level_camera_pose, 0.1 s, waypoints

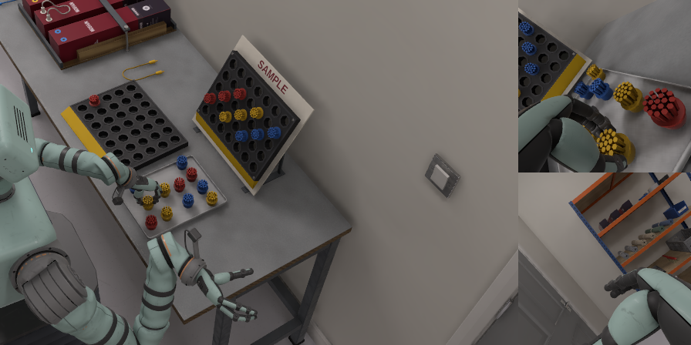R 117 1258 690, 99 8 7, 7 0 -100, 81, tips 13 -10 103, 18 89 104, 3 90 105. L -154 1653 1196, 4 100 1, -93 4 -36, 25, tips 13 -19 104, 20 -55 106, 5 -56 105. Base. Camera 2491, 8 78 63, 99 -11 0
R529814423599508507507500400081t500500500i500500500m500500500 L462913549504600501407504464025t500500500i500500500m500500500 B500500500

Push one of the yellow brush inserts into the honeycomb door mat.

L460905552504600501407504464008t501483496i499507498m500508497
